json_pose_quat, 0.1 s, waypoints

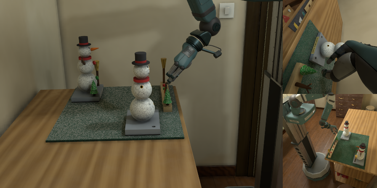R 385 155 132, 50 -23 -83, 44 90 2, 9, tips 16 30 123, 17 63 124, 6 44 73. Base. Camera 467 1360 517, 2 -94 -34, -100 -1 -3
{"arm": {"position": [0.385, 0.155, 0.132], "rotation": [0.284, 0.220, 0.931, -0.059], "gripper": 0.009, "thumb": [0.016, 0.030, 0.123], "index": [0.017, 0.063, 0.124], "middle": [0.006, 0.044, 0.073]}, "base": [0.000, 0.000, 0.000]}

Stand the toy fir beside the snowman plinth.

{"arm": {"position": [0.374, 0.150, 0.097], "rotation": [0.294, 0.205, 0.931, -0.065], "gripper": 0.022, "thumb": [0.015, 0.021, 0.124], "index": [0.015, 0.073, 0.126], "middle": [0.006, 0.044, 0.074]}}
